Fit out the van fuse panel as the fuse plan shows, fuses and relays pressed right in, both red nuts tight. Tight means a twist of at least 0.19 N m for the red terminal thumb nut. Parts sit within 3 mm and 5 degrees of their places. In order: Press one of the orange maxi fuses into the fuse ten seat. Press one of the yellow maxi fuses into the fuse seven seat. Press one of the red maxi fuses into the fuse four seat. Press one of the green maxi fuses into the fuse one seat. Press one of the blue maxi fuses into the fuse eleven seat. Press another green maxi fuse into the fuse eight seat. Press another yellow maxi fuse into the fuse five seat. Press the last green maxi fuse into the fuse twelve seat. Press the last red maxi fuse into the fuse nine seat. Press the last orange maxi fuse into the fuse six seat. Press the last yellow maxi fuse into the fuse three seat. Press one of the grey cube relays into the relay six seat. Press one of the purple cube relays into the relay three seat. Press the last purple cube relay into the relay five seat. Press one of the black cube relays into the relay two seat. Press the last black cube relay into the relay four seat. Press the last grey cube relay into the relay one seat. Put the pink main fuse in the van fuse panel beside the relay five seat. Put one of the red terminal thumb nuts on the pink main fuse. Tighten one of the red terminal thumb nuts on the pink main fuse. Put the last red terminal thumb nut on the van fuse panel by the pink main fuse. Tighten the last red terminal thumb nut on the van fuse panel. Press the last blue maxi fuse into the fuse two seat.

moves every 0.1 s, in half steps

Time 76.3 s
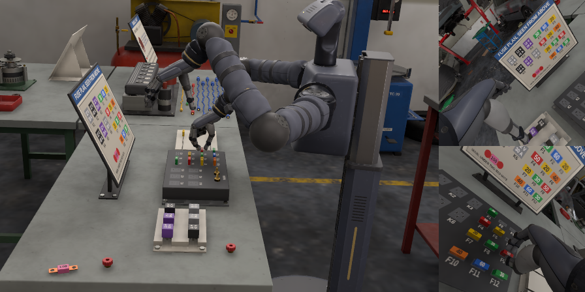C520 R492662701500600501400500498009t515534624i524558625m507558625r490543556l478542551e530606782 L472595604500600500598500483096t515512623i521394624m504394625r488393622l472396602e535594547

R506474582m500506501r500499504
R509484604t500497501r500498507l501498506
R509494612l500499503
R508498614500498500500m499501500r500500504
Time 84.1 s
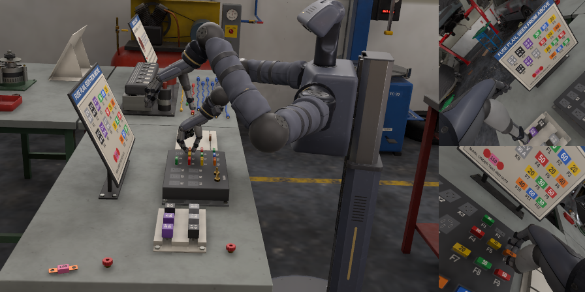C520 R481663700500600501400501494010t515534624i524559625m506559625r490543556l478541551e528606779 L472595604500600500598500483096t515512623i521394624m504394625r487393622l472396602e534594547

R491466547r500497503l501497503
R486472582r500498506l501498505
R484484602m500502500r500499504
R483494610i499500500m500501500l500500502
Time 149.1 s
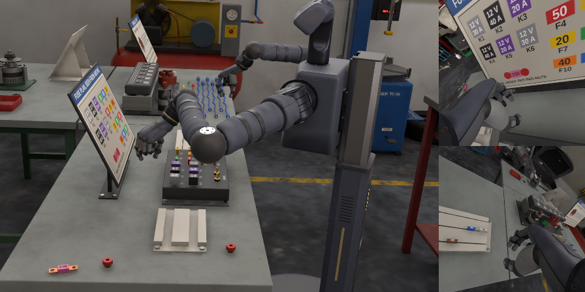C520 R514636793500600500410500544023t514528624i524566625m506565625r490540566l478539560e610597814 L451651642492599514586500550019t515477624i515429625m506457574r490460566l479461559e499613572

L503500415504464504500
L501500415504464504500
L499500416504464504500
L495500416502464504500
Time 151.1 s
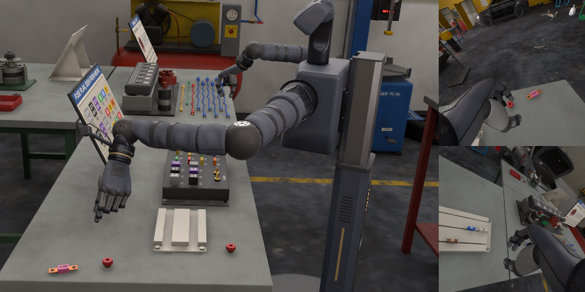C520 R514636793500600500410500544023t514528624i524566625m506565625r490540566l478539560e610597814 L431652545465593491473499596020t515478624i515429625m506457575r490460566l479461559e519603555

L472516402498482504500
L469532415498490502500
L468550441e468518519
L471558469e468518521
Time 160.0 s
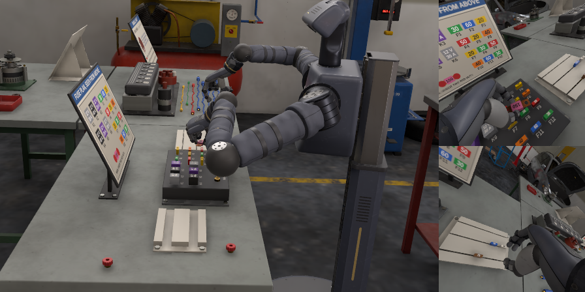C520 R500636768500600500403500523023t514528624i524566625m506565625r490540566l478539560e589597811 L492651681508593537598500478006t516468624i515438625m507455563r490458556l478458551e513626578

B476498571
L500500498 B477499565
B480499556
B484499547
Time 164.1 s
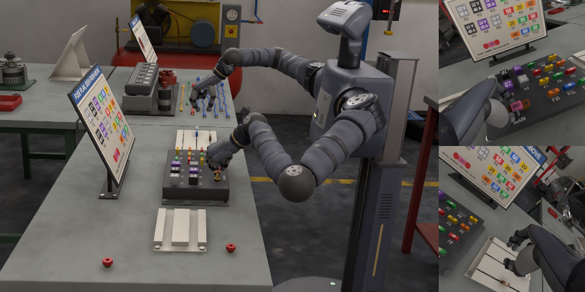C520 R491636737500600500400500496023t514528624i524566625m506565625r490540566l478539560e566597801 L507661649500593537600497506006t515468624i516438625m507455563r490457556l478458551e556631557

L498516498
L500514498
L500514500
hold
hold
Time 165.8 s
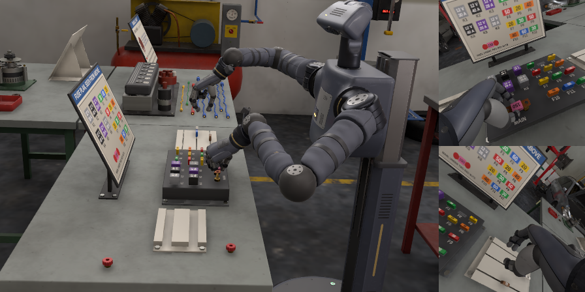C520 R491636737500600500400500496023t514528624i524566625m506565625r490540566l478539560e566597801 L507661649500593537600498504006t516468624i516438624m507455563r490457556l478458551e556630556

L500516496
L500514498
L500514500498500500500
hold
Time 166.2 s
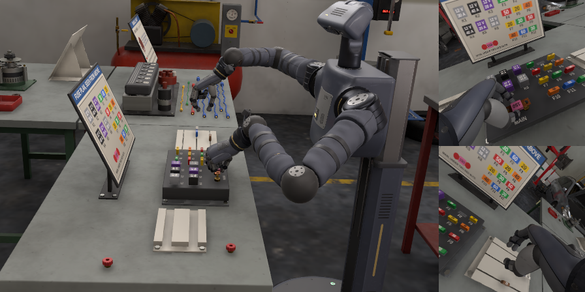C520 R492636737500600500400500496023t514528624i524566625m506565625r490540566l478539560e566597801 L506662649499593537600500503006t517468624i516439624m507455563r490457556l478458551e557631556

hold
L500504500t499487496
L500496500
L500490500
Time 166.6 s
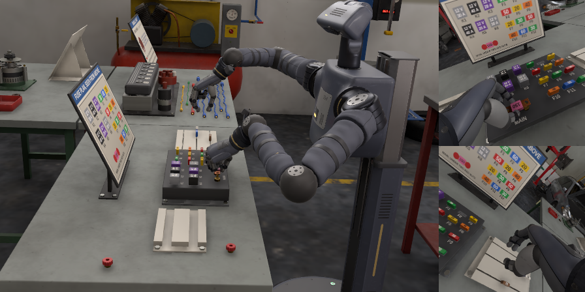C520 R491636737500600500400500496023t514528624i524566625m506565625r490540566l478539560e566597801 L506661649500593537600499503006t515468623i516438625m507455563r490457556l478458551e557630556

L500486498
L500492500
L500500500
L500504500
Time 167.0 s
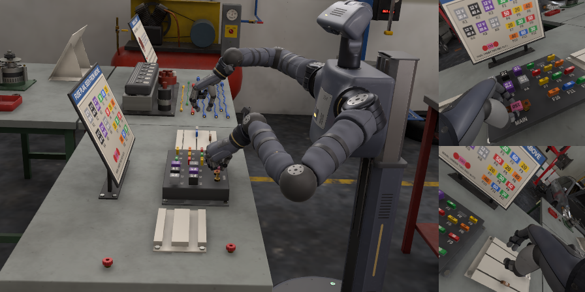C520 R491636737500600500400500496023t514528624i524566625m506565625r490540566l478539560e566597801 L506660649500593537600499503006t515468623i516438625m507455563r490457556l478458551e556630556

L500502500
hold
hold
L504506498502496500500
L506514495504492498500
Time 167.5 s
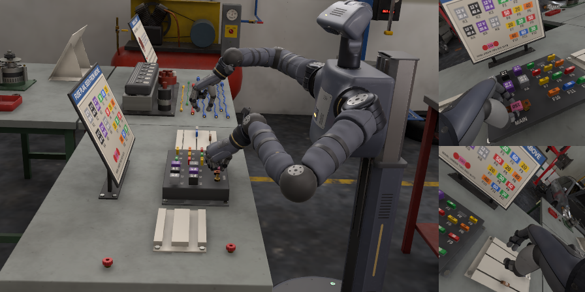C520 R491636737500600500400500496023t514528624i524566625m506565625r490540566l478539560e566597801 L506660649500593537600499504006t515468623i516438625m507455563r490457556l478458551e557630556

L504516496
L502516498500498500500
hold
hold
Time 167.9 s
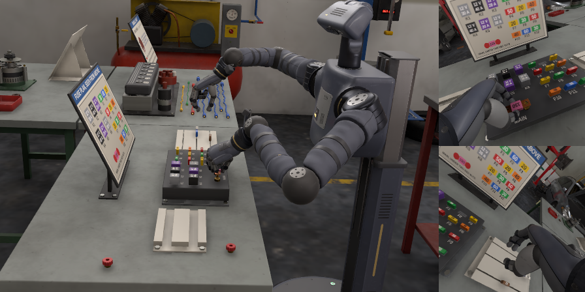C520 R492636737500600500400500496023t514528624i524566625m506565625r490540566l478539560e566597801 L507662648498592538600499507006t515468623i516438624m507455563r490457556l478458551e558631555

L500514498
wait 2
L500506498
L500496498
L500492498t502488497
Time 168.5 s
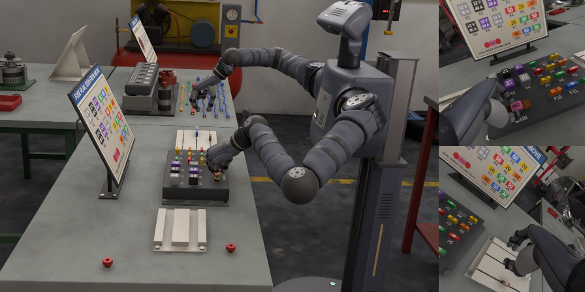C520 R491636737500600500400500496023t514528624i524566625m506565625r490540566l478539560e566597801 L507661648499593538600498507006t515468623i516438625m507455563r490457556l478458551e558631555

L500484500
L502492502
L500500502e498494498
L500504500
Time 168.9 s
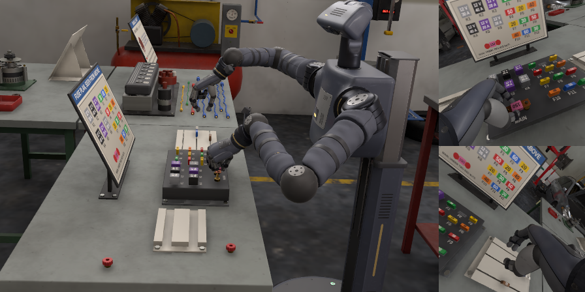C520 R491636737500600500400500496023t514528624i524566625m506565625r490540566l478539560e566597801 L507660648499593538600498507006t516468624i516438625m507455563r490457556l478458551e557630555

hold
hold
hold
L498506498502504500500
L496514498502508502500
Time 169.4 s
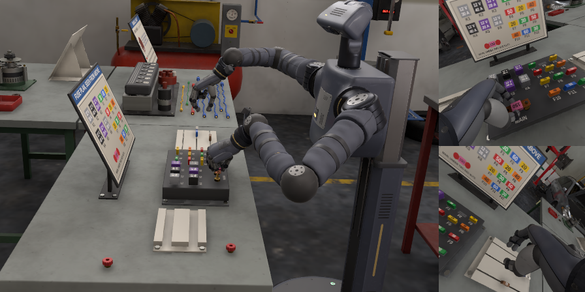C520 R491636737500600500400500496023t514528624i524566625m506565625r490540566l478539560e566597801 L507660648499592538600498507006t516468624i516438625m507455563r490457556l478458551e557630555

L498516498
L500514500500502500500
hold
L500502500
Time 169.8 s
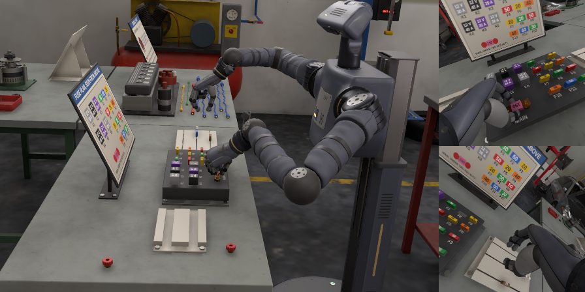C520 R491636737500600500400500496023t514528624i524566625m506565625r490540566l478539560e566597801 L507663648500592539600498503006t516468624i516438625m507455563r490457556l478458551e559631554

hold
hold
L500506500
L500512500
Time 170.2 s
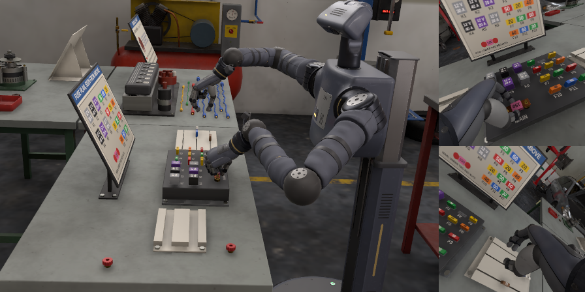C520 R491636737500600500400500496023t514528624i524566625m506565625r490540566l478539560e566597801 L507664648500592539600498503006t516468624i516438625m507455563r490457556l478458551e559631554

L500512500
L500510500t501490497i502509498
Lt500497499i500503499
L500504500t500501500i500499500
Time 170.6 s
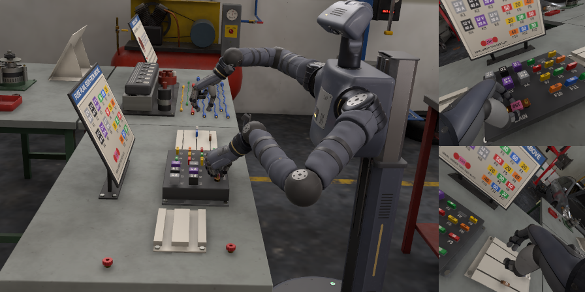C520 R491636737500600500400500496023t514528624i524566625m506565625r490540566l478539560e566597801 L507665648500592539600499503007t516469624i516437625m507455563r490457556l478458551e559632554

Lt500502500i500498500
L500500500t500503500i500497500
L502486500t500504500i500496500
L502470500t500507500i500494500m500501505r500502504l501502503
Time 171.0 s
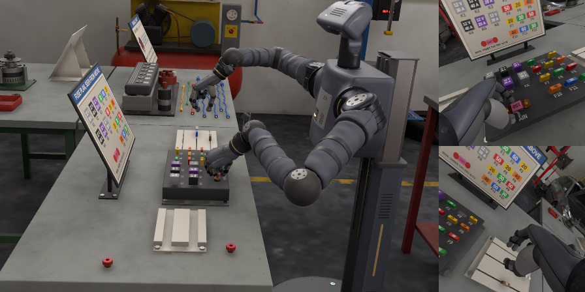C520 R491636737500600500400500496023t514528624i524566625m506565625r490540566l478539560e566597801 L507664648500592539600498503013t516473624i516434625m507455563r490457556l478458551e559632554

L501450494m500502507r500501504l500501503
L502436484m500502508r500502507l501502506
L505444467i499498501m500500506l500501503
L505464455m500499504r500500504l500500503e527466465
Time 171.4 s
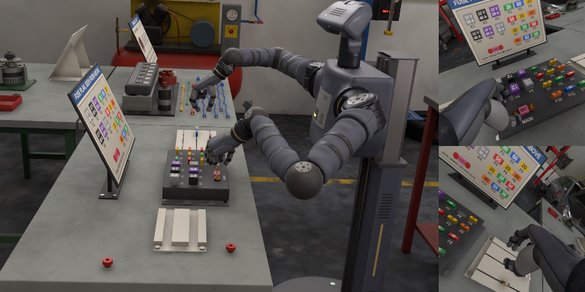C520 R491636737500600500400500496023t514528624i524566625m506565625r490540566l478539560e566597801 L507653644500592539600499503019t516477624i516429625m507457572r490460563l479461557e559626551

L506482461r500500502l500500502e529474467
L503492474t499500501r500500502
L501498488m500500501
Lr500500502l501500501
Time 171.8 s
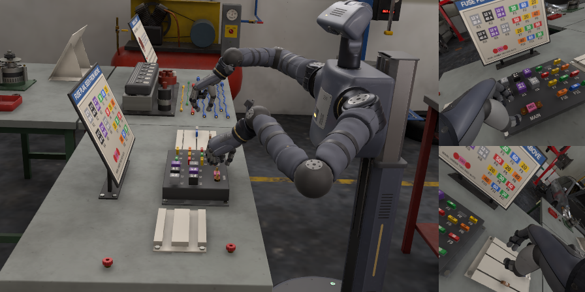C520 R491636737500600500400500496023t514528624i524566625m506565625r490540566l478539560e566597801 L508651638500592539600498503020t515477625i515428626m507457574r490460565l478461559e564622547

hold
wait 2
Lt500504501i501495501m499500505
Lt500514502i502485502m499495523
Lt500526500i505476500m498472543
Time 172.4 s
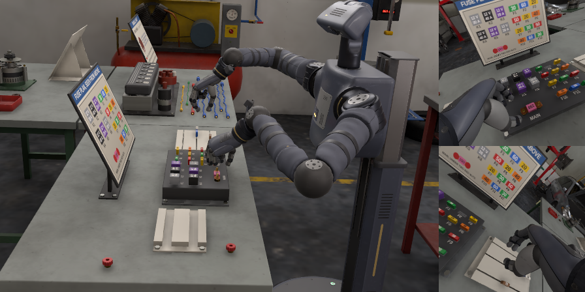C520 R491636737500600500400500496023t514528624i524566625m506565625r490540566l478539560e566597801 L508651638500592539600498503024t515480625i515425626m506457577r490459566l479461559e564622547

Lt501529497i505473497m498448543
Lt501521496i506481497m498447526
Li505490498m503463508
Lt500504499m503483500
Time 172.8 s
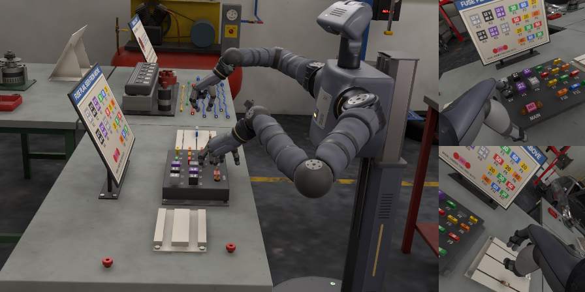C520 R491636737500600500400500496023t514528624i524566625m506565625r490540566l478539560e566597801 L508651638500592539600498503096t515511623i523394624m504400626r490459566l479461559e564622547

Li501500500
Lt500494502i500502501m501502500
L503500488498492500500t500483501i500510501m500512500
L505500471494484501500t500484501i500511501m500512500
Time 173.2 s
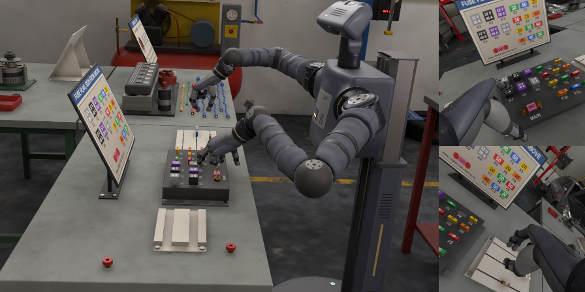C520 R491636737500600500400500496023t514528624i524566625m506565625r490540566l478539560e566597801 L508651637499592538600499506092t515505625i524398625m506399625r490459566l479461559e564622546

L511500447490478499500t500489500i500512500m500512500
L512502422488474497500t500489500i500510500m500512500
L513504410488472497500t500486500i500511500m500512500
L515504406488470497500t500487500i500511500m500512500
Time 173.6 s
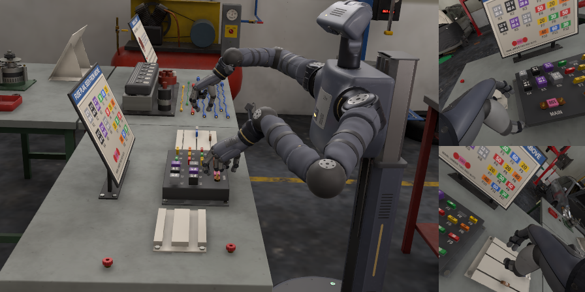C520 R491636737500600500400500496023t514528624i524566625m506565625r490540566l478539560e566597801 L510651622494595530597499524059t515488625i524413626m506415625r490459566l479461559e572619541

L515502408487470495500t500491500i500511500m500512500
L513502408485470493500t500498500i500511500m500505500
L513504410485470493500t500498500i500505500m500505500e540472480
L513504410487468493500t500500499m500501500
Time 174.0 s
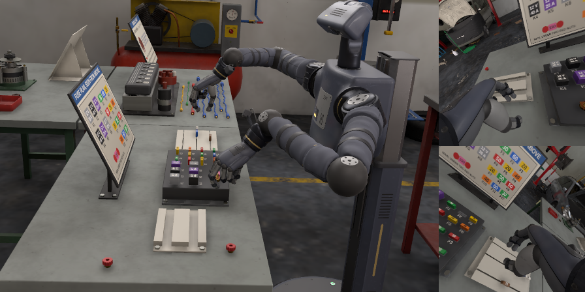C520 R491636737500600500400500496023t514528624i524566625m506565625r490540566l478539560e566598801 L512652601492598519589499546040t515481625i524426626m506425625r490459566l479461559e582614535

L513502408487468493500t500494499i500502499m500505499r500500499l500500499
L513504408487470493500t499500500i500502500m500501500l500501500
L513504406489470491500t500495499i500504499m500503499
L513504406489470491500t500501500i500501500m500499500r500500501l500500501
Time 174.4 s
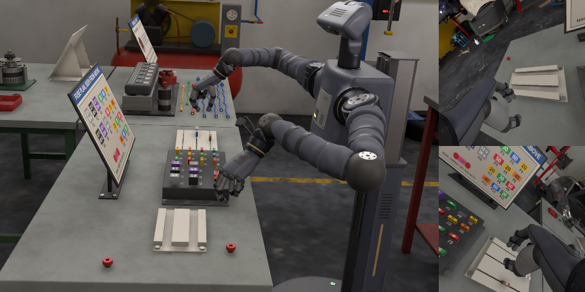C520 R491636737500600500400500496023t514528624i524566625m506565625r490540566l478539560e566598801 L515653581494599509576499565034t515478624i524428625m506428625r490460566l479461559e591610532

L512506404489472491500
L512512404491474493500i500499501m500499501
L510528423493478493500
L507546449495484494500
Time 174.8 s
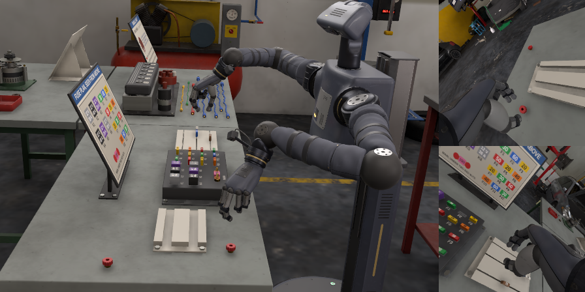C520 R491636737500600500400500496023t514528624i524566625m506565625r490540566l478539560e566598801 L517655562498600502563500578035t515478624i524428626m506428625r490459567l478461560e598608531

L501548474
L501536490
L502522500498500500500
L500512502
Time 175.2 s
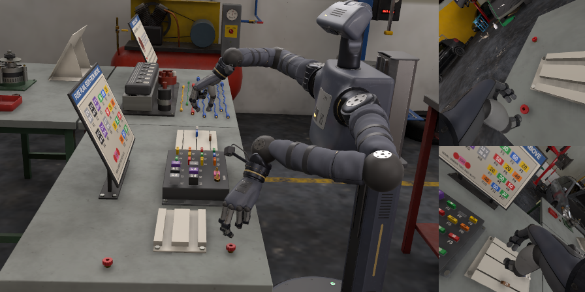C520 R491636737500600500400500496023t514528624i524566625m506565625r490540566l478539560e566598801 L518664557500600500559500581035t515478624i524428626m506428626r490459567l478461560e599609531

hold
L500502500
hold
hold
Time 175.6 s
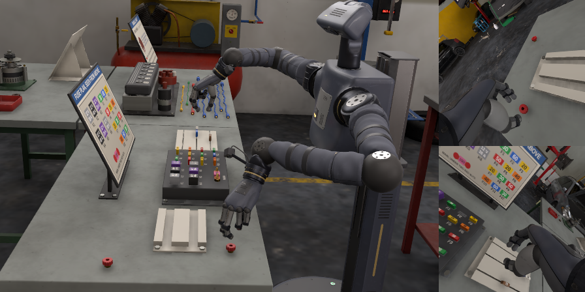C520 R491636737500600500400500496023t514528624i524566625m506565625r490540566l478539560e566598801 L518665557500600500559500581035t515478624i524428626m506428626r490459567l478461560e599609531

L496512500
L492526499
L494540499
L496546498
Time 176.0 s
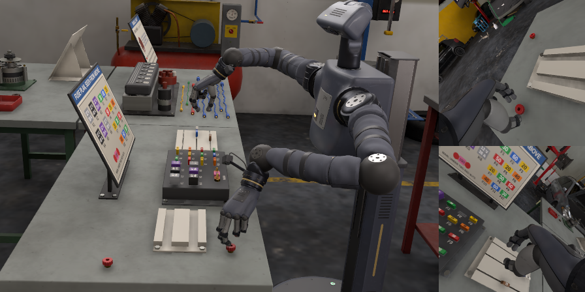C520 R491636737500600500400500496023t514528624i524566625m506565625r490540566l478539560e566598801 L517670557500600500559500581035t515478624i524428626m506428626r490459567l478461560e598611531

L498540500
L500526500t500498501i500502500m500502500
L500512500t500496500i500504499m500503499r500500499l500500499
L500504500t500498501i500502500m500502500
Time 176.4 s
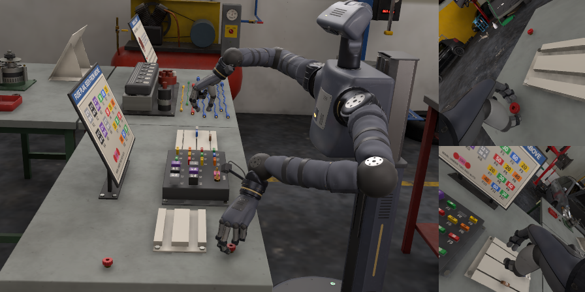C520 R491636737500600500400500496023t514528624i524566625m506565625r490540566l478539560e566598801 L516676557500600500559500581030t515476624i524431625m506430625r490459566l478461559e597613532

Ll501500500
Lt500501500i500499500
L500500500t500495500i500505500m500504500
Lt500493500i500506500m500505500
Lt500494500i500506500m500505500
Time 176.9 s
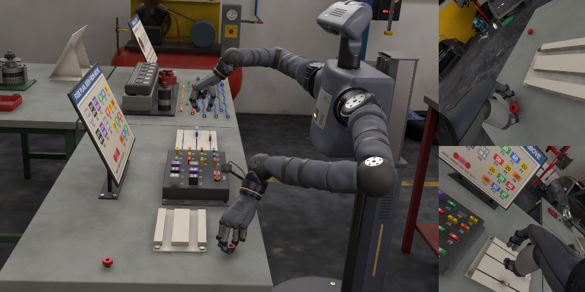C520 R491636737500600500400500496023t514528624i524566625m506565625r490540566l478539560e566598801 L516677557500600500559500581022t515471625i524435626m506434625r490459566l479461560e597613532

Lt500494500i500506500m500505500
Lt500499500i500506500m500506500
Lt500496499i500502499m500502499
Lt501488496i499504498m500504498r500500498l500500498
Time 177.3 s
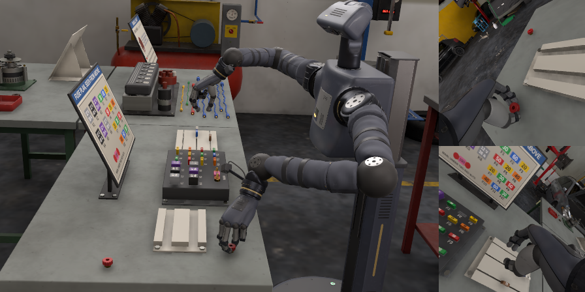C520 R491636737500600500400500496023t514528624i524566625m506565625r490540566l478539560e566598801 L516677557500600500559500581019t515471625i524439626m506437626r490459566l479461560e597613532

Lt502481494i498506498m500505497r500500497
Lt502481493i498508497m499508496l500500497
Lt501482494i498510497m499509496r500500497
Lt501483495r500500497l501499498
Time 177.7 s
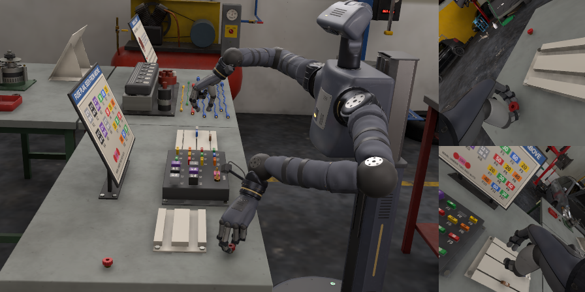C520 R491636737500600500400500496023t514528624i524566625m506565625r490540566l478539560e566598801 L516677557500600500559500581016t516468624i524438626m506436625r490460562l479461556e597613532

Ll501499498
L500496500r500500497l501499498
L500482500
L500462500r500499497l500500498e502484498
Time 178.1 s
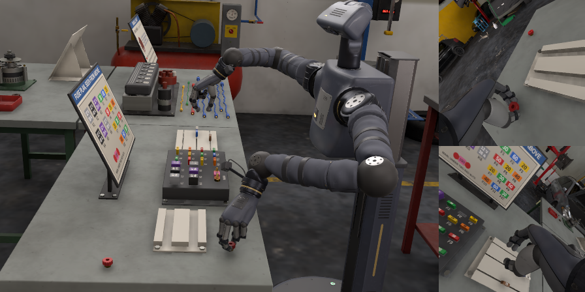C520 R491636736500600500400500496023t514528624i524566625m506565625r490540566l478539560e566598801 L516674557500600500559500581016t516468624i524438626m506436625r490460559l479460554e597613532

L500434502e502478498
L499412510t500483494r500499498l500500498e498480498
L495414535e476490502
L492428563500498498500
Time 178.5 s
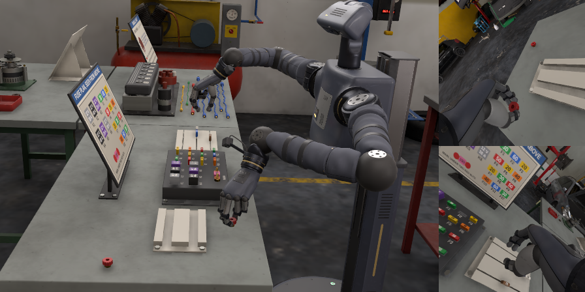C520 R492636736500600500400500496023t514528624i524566625m506565625r490540566l478539560e566597801 L516657562500600500559500581016t515468624i524438626m506436625r490459557l479460552e596609531

L489458588r500499499l500499499
L488484604500498500500
L487498610500496500500e396530541
L487500612e390512549
